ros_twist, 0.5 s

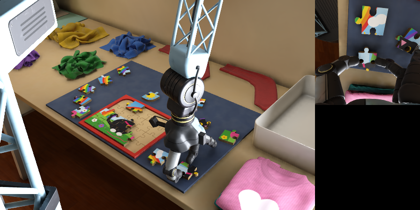R 329 -334 779, 1 -1 -100, 92 -39 2, 40, tips 0 -34 159, 30 125 157, 0 30 161, -30 124 157. Camera -423 -435 1520, 81 18 -56, 19 -98 -4

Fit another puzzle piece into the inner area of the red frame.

twist: {linear: {x: 0.001, y: 0.003, z: 0.027}, angular: {x: 0.00, y: 0.00, z: 0.04}}
gripper: {position: 0.026}
thumb: {thumb_x: 0.000, thumb_y: 0.000, thumb_z: 0.000}
index: {index_x: 0.000, index_y: -0.018, index_z: 0.015}
middle: {middle_x: 0.000, middle_y: 0.000, middle_z: 0.000}
ring: {ring_x: 0.000, ring_y: -0.015, ring_z: 0.014}
